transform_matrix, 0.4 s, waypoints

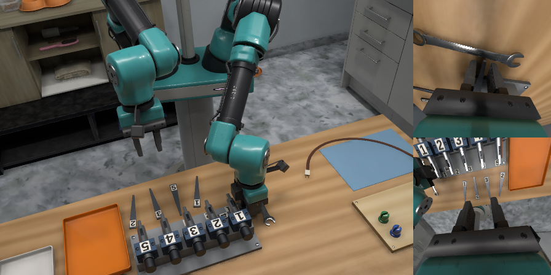R 737 -117 241, 17 4 -98, 22 -98 -1, 34. L 766 115 17, -1 0 -100, 97 24 -1, 24. Camera 1420 -3 832, -76 2 -65, 9 99 -7
right matrix: 0.960 0.220 0.173 0.737 0.215 -0.976 0.044 -0.117 0.178 -0.005 -0.984 0.241; gripper: 0.034
left matrix: -0.241 0.971 -0.006 0.766 0.971 0.241 0.002 0.115 0.003 -0.006 -1.000 0.017; gripper: 0.024

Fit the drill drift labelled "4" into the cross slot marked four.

left matrix: -0.241 0.970 -0.006 0.766 0.971 0.241 0.001 0.115 0.003 -0.005 -1.000 0.017; gripper: 0.002
